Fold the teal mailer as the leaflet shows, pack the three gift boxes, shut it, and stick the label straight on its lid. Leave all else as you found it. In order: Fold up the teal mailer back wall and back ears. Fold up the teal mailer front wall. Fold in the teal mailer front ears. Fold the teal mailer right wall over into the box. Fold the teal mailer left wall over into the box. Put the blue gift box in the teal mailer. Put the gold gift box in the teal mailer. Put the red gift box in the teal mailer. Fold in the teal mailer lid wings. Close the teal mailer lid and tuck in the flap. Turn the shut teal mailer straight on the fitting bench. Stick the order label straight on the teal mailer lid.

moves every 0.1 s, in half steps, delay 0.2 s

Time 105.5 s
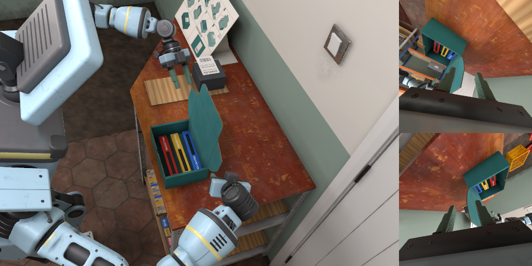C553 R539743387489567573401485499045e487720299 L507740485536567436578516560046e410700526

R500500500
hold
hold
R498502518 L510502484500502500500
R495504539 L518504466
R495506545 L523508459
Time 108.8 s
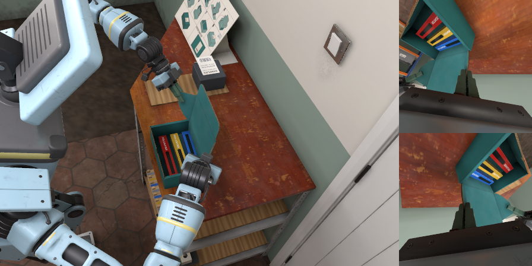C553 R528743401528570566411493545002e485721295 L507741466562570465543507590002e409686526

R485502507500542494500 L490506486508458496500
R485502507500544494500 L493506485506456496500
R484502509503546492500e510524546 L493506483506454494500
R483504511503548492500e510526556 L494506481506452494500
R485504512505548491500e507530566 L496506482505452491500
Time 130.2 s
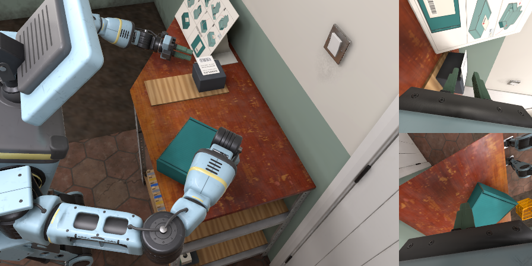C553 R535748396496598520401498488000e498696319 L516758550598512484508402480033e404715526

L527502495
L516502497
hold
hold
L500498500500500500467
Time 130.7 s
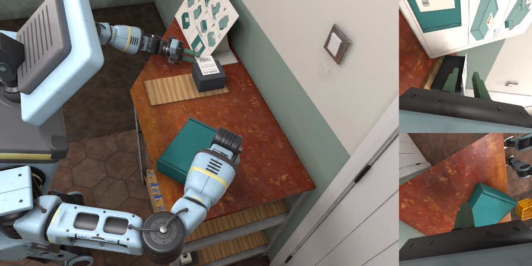C553 R535748396496598520401498488000e498696320 L523759549598510484507402480033e410718522

hold
L500500500
hold
hold
hold
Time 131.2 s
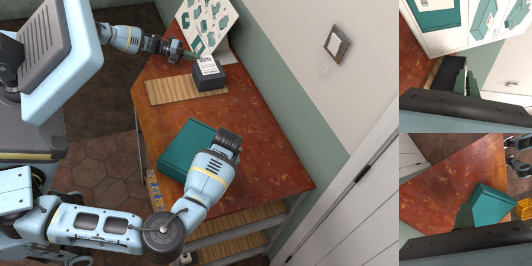C553 R535748396496598520401498488000e498696320 L523759549598510484507402480000e410717522

hold
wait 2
Le496508499
hold
Le490516499
hold
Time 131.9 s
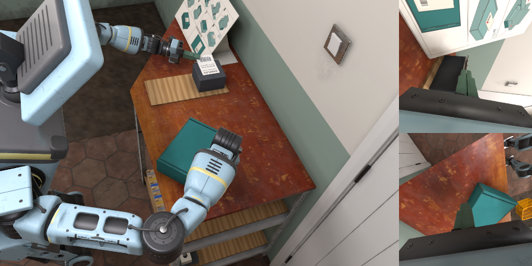C553 R535748396496598520401498488000e498696320 L523758549598509484506402481000e410719522

Le490518499
hold
Le493518496
hold
L500502500e493518496
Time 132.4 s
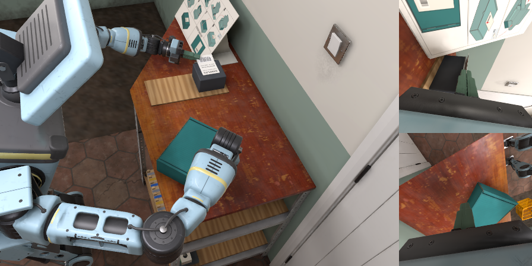C553 R535748396496598520401498488000e498696320 L523758549598509484506402481000e408722522

L501498498e490516499
L501482496e485502507
L503460492e480482516
L505430487
L503420480500498500500
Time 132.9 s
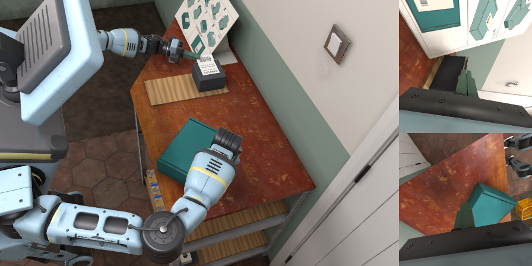C553 R535748396496598520401498488000e498696320 L523756549598510484507402481000e404724523

L497438454500494500500
L491464429500488500500
L486486411500486500500
L485496397501484498500
L484502393501482498500
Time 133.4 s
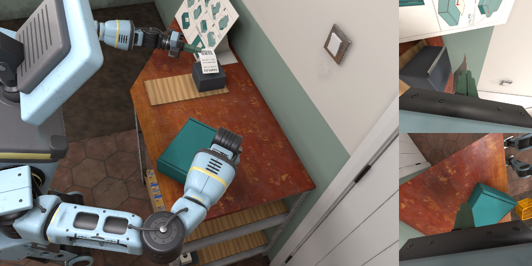C553 R535748396496598520401498488000e498696320 L522741536599510491508402481000e392721528

L483504397500482500500
L482502399499482497500
L483502397499482497500
L481502401501480498500
L482502399501480498500
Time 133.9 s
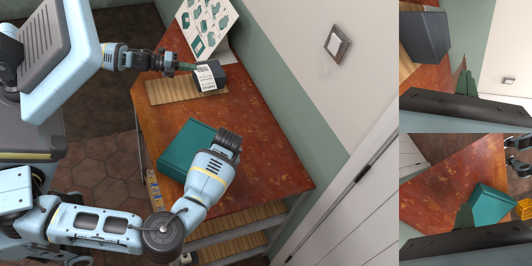C553 R535748396496598520401498488000e498696320 L517743508599510507511402483000e386745516

L482504399498482499500
L481504396500482500500
L481504396500482500500
L480504398499482497500
L481504396501480498500
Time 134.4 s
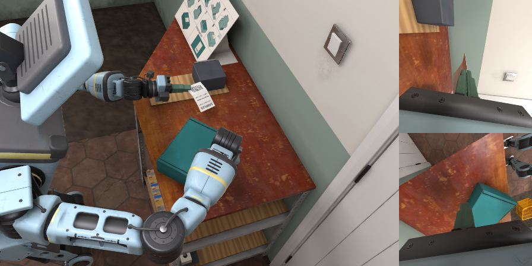C553 R535748396496598520401498488000e498696320 L512744480597510524513402485000e392763494

L480504398500480500500
L480504398500482500500e524526398
L481506396500482500500
L480504398500482500500
L480504398500482500500
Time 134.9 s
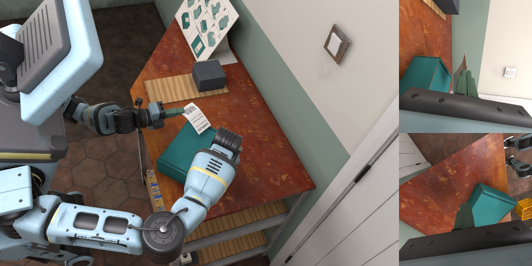C553 R535748396496598520401498488000e498696320 L506745452591509541516402488000e398773465

L481504407501484498500
L485502421501486498500
L491502452
L497500484498496499500
hold
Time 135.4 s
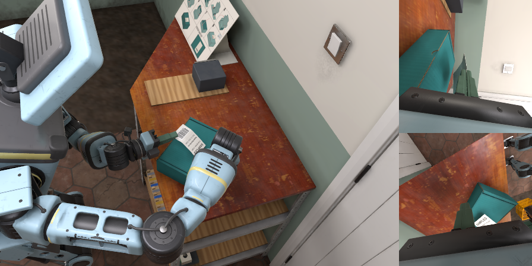C553 R535748396496598520401498488000e498696320 L502746428584509554516402490000e401773443

hold
L500502500
hold
hold
L500502500
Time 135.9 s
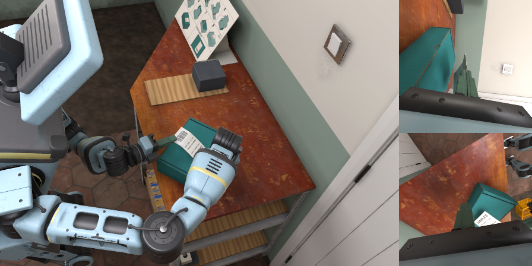C553 R535748396496598520401498488000e498696320 L501746427583509555516402491000e401773442

hold
hold
hold
R490504522 L503514503501500503500
R479508548 L504530506
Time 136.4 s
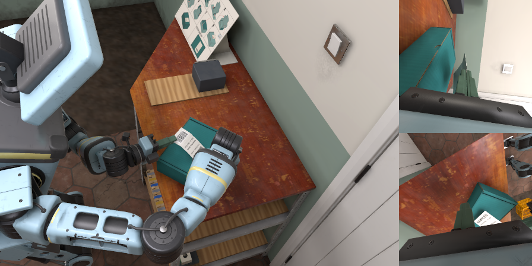C553 R535748396496598520401498488000e498696320 L501746427583509555516402491000e401773442

R471512566 L504538508501500503500e495504515
R468514574 L502538507501500503500e495502515
R468514574 L501532503501500503500
R467516571 L500528500501500503500
R474528557 L500526500501500503500
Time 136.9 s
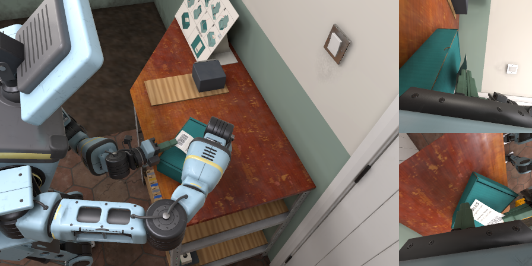C553 R529751409496598520401498488000e498697329 L502754428583510555518402490000e400773445

R484536541 L500520500501500503500
R492536525 L500510500
R496532511 L500504500
R499520504
hold
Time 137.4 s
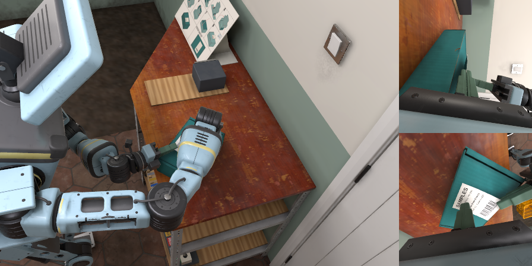C553 R524758423496598520401498488000e498702341 L502760429583511555520403489000e398774445

R500500500
hold
hold
hold
L500498500
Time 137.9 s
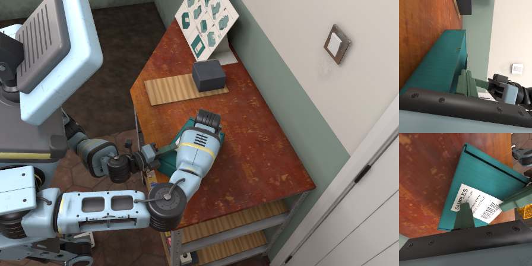C553 R524761423496598520401499488000e497703341 L502760429583511555520403489000e398774445

hold
hold
hold
R504508495
R505516491
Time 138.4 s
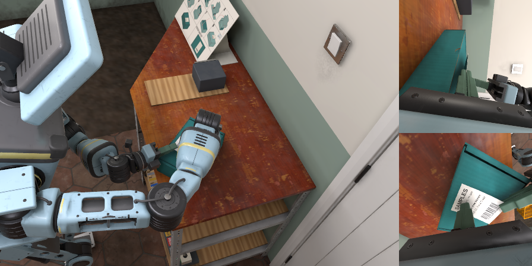C553 R524761423496598520401499488000e497703341 L502759429583511555520403489000e398774445

R504520493
R501518498e500502500
R500514500
L500500500
hold
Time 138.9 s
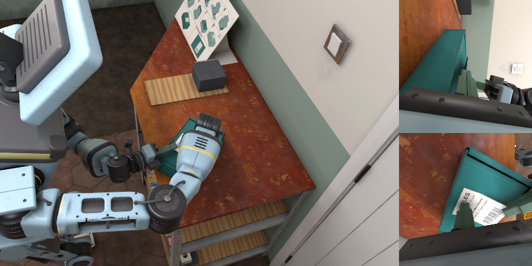C553 R524763422496598520401499488000e497704341 L502759429583511555520403489000e398774445

hold
L500496500500500500513
L500492500
L500492500
hold
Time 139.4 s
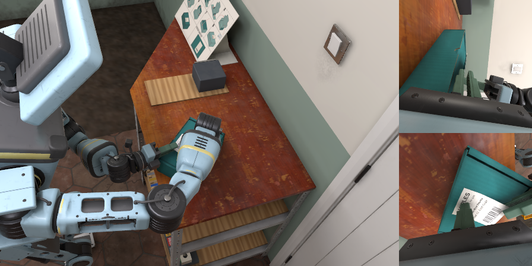C553 R524763422496598520401499488000e497704341 L502759428583511555520403489013e399774445

hold
L498500499
L490500492
L476498483
L465498478
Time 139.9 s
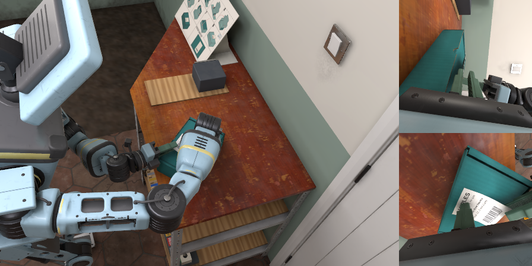C553 R524763422496598520401499488000e497704341 L501758428583511555520403489013e398774445

R500512500 L460494476499502502512
R497498503 L453486477497510508500
R487486506 L448476484494516513520e465510509
R464486519 L443468487490522516500e464508513
R448496529 L443466489492524518511e467506510
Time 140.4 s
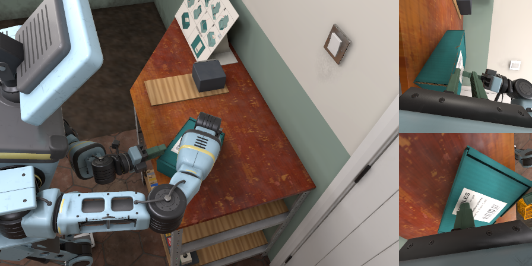C553 R524763422496598520401498488000e497704341 L491756422585515551524403489032e392775443

R461514520 L451468489492522516500e473502504
R487526508 L460474493493518514500e483502500
R500518500 L479486495
R500512500 L494498498499502504500
hold
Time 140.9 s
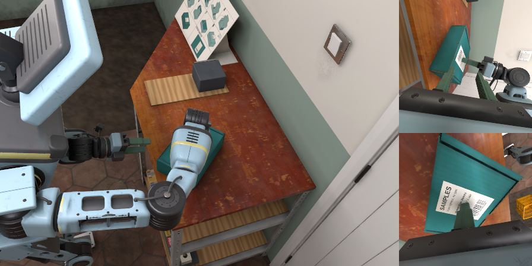C553 R516763427496598520401499488000e497704343 L477748419590531532536407491050e383777445

R500510500
R495498502 L501500503
R487486506
R466486518
R450496527
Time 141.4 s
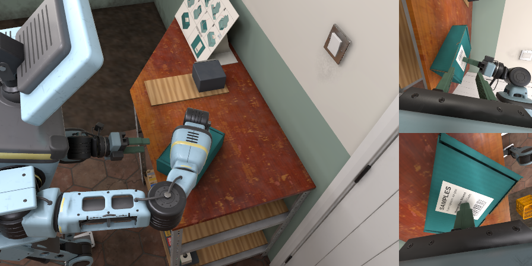C553 R515763427496598520401498488000e497704343 L477748419589532532536407491050e384777444

R463514521
R487524506
R500520500
hold
hold
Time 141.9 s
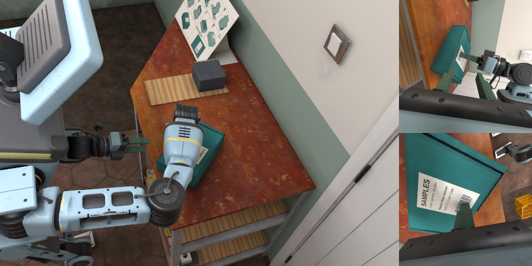C553 R507764432496598520401499488000e497705345 L477748419589532532536407491050e384777445

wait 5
L504500501
hold
hold
hold
R501494498e501490498
